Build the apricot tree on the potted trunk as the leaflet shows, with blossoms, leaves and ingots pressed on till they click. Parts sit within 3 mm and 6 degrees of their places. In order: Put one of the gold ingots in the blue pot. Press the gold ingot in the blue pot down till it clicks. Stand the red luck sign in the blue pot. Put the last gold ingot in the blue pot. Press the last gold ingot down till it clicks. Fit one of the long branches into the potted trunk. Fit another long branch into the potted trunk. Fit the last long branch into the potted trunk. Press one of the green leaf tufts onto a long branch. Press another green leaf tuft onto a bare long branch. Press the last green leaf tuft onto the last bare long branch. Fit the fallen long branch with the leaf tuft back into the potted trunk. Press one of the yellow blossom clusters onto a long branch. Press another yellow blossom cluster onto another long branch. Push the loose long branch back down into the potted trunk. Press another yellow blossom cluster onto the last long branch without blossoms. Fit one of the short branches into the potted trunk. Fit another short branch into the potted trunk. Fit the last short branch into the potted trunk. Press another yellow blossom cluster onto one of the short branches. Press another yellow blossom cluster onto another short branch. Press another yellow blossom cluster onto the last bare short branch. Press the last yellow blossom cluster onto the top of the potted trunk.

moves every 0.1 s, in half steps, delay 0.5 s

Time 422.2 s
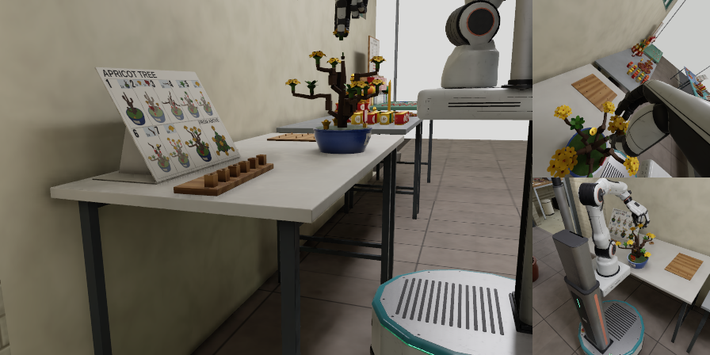C511 R559457626493600503520499598044t521532676i534598678m509597677r486561579l469559572e663374588

hold
R501500502t504528493
R500500504
hold
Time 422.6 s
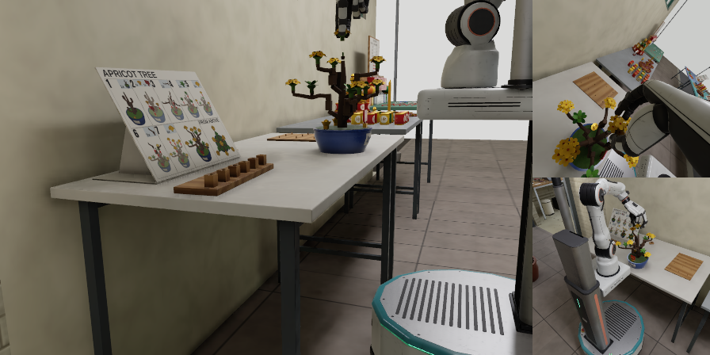C511 R559458624493600502519500598044t521532676i534598678m509597677r486561579l469559572e663374588

hold
hold
R503512501499502503500
R505524502500506504500
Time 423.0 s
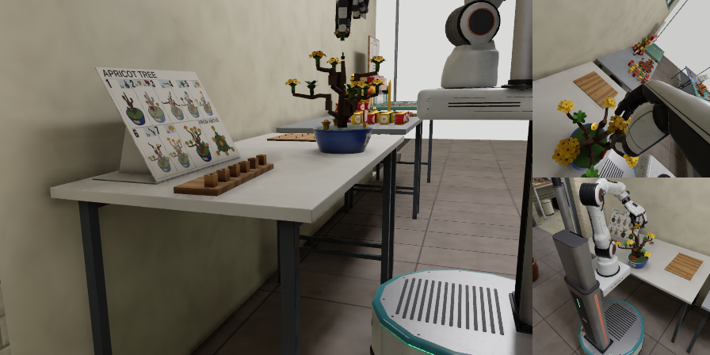C511 R559458624493600501519500598044t521532676i534598678m509597677r486561579l469559572e663374588

R508528502500506504500
R506528503500504504500
R505520504499504503500
R503514501
